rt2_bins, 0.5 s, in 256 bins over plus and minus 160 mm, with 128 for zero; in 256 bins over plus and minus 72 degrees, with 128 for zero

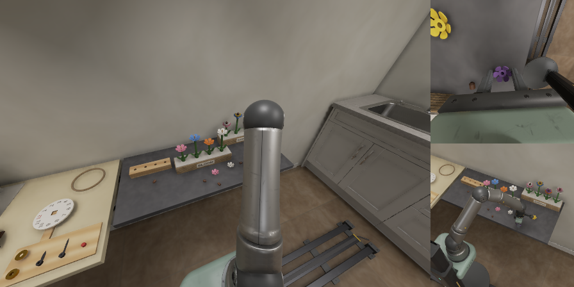R 461 -293 22, 0 0 -100, -98 -19 0, 41. Base. Camera 13 120 665, 73 -27 -63, -35 -94 0

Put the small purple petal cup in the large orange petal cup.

0 126 183 190 128 128 137 168 128 128 128
